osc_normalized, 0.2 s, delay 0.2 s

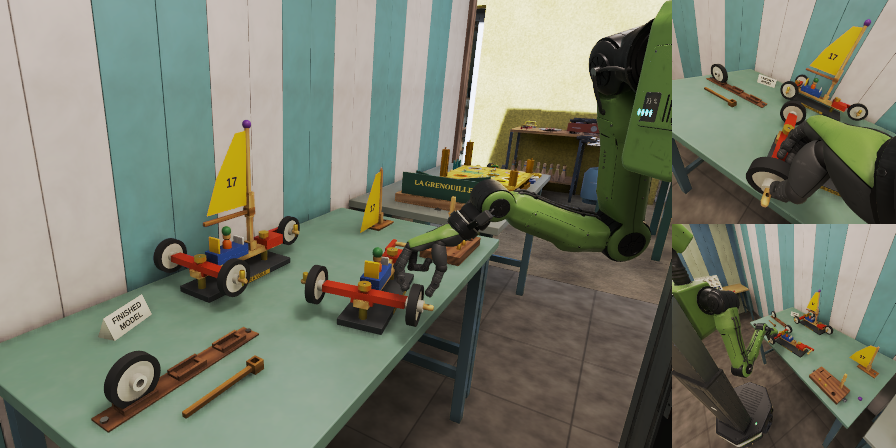R 394 -184 109, 16 23 -96, 90 -43 4, 33, tips 15 23 124, 24 70 125, 6 70 125, -10 40 66. Base. Camera 587 611 493, -3 -95 -31, -100 2 3

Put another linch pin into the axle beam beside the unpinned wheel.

[0.005, 0.003, 0.135, 0.001, -0.001, -0.014, 0.32, 0.000, 0.000, 0.000, 0.000, 0.000, 0.000, 0.000, 0.000, 0.000, 0.000, 0.000, 0.000, 0.000, 0.000, 0.000]
